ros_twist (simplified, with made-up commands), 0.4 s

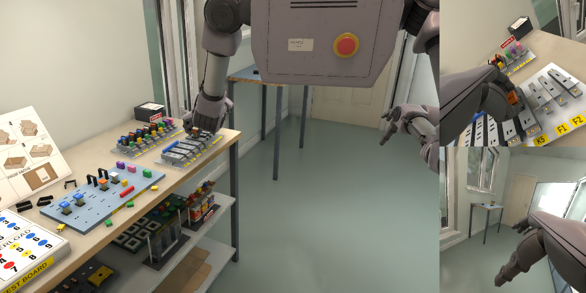R 317 -238 211, 45 39 -81, 89 -17 42, 96, tips 15 -12 123, 26 105 124, 5 106 125, -16 106 122, -40 102 103. L 474 502 63, 1 2 -100, -23 -97 -2, 21, tips 14 -30 123, 22 -66 125, 5 -66 125, -12 -43 55, -28 -40 51. Base. Camera -803 2 655, 86 26 -44, 27 -96 -3

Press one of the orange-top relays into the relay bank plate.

right_twist: {linear: {x: 0.000, y: 0.000, z: 0.000}, angular: {x: 0.00, y: 0.00, z: 0.00}}
right_gripper: {position: 0.096}
right_thumb: {thumb_x: 0.000, thumb_y: 0.000, thumb_z: 0.000}
right_index: {index_x: 0.000, index_y: 0.000, index_z: 0.000}
right_middle: {middle_x: 0.000, middle_y: 0.000, middle_z: 0.000}
right_ring: {ring_x: 0.000, ring_y: 0.000, ring_z: 0.000}
right_little: {little_x: 0.000, little_y: 0.000, little_z: 0.000}
left_twist: {linear: {x: -0.002, y: -0.002, z: -0.010}, angular: {x: 0.00, y: 0.00, z: 0.00}}
left_gripper: {position: 0.006}
left_thumb: {thumb_x: 0.004, thumb_y: -0.020, thumb_z: -0.018}
left_index: {index_x: 0.000, index_y: 0.013, index_z: -0.006}
left_middle: {middle_x: 0.000, middle_y: 0.009, middle_z: -0.006}
left_ring: {ring_x: 0.000, ring_y: 0.000, ring_z: 0.000}
left_little: {little_x: 0.000, little_y: 0.000, little_z: 0.000}
cmd_vel: {linear: {x: 0.000, y: 0.000}, angular: {z: 0.000}}
